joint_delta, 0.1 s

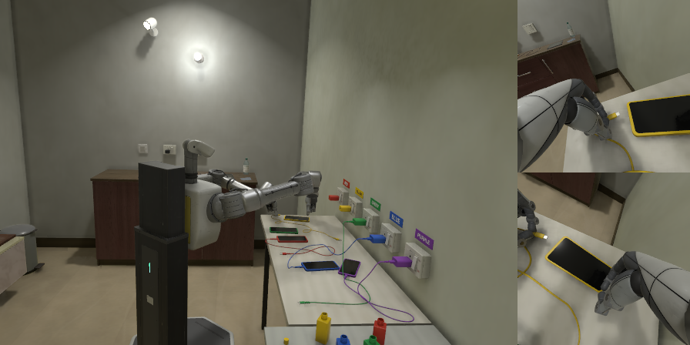R joints 92 44 -88 61 104 -75 8, 769 -237 47, -43 -20 -88, 78 41 -47, 0, tips 18 40 122, 19 60 124, 7 47 80, -11 43 71. L joints 86 25 -83 97 49 -96 144, 700 -54 18, 24 -23 -94, -69 -73 0, 0, tips 19 -44 122, 20 -59 123, 7 -49 68, -11 -47 60. Torso joints 519. Base. Camera -1015 -1213 690, 78 59 -19, 61 -79 4

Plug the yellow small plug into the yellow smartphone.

R498501500502499502500500t500500499i500500500m500500500r500500500 L501497496499495497502500t504468480i507531474m500500500r500500500 B500500500
